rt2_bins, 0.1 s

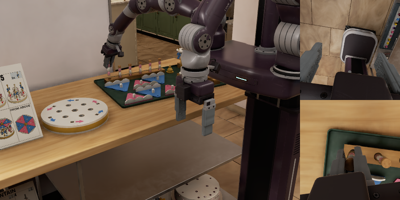R 179 -817 904, 8 -40 -91, -98 -18 0, 17. L 440 167 1043, 0 0 -100, 0 -100 0, 94. Base. Camera 990 784 1466, -51 -76 -40, -82 57 -2

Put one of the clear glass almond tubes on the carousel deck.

0 135 133 143 127 128 132 230 128 128 128 128 128 128 0 128 128 128
